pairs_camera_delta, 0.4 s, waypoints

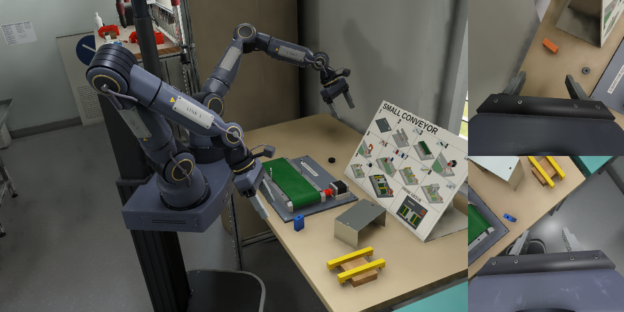R 89 135 1031, 48 84 26, -29 43 -86, 66. L 448 -183 1545, 49 85 21, -72 53 -45, 82. Base. Camera 789, -11 -87 -47

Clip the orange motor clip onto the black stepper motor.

R: position x=+0 y=+0 z=+0 rotation rx=+0.1 ry=+0.0 rz=+0.0 | L: position x=+0 y=+68 z=-30 rotation rx=-3.6 ry=+10.2 rz=+15.3 | base forward=+0 left=+0 turn_left=+0.0
